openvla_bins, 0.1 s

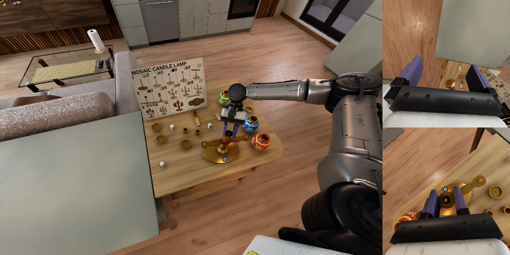R 166 25 634, -16 96 22, -97 -19 12, 31. L -405 233 213, 0 54 84, -35 -79 51, 94. Base. Camera 750, 0 -54 -84

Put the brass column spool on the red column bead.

128 128 129 128 128 128 0 128 128 128 128 128 128 255 128 128 128
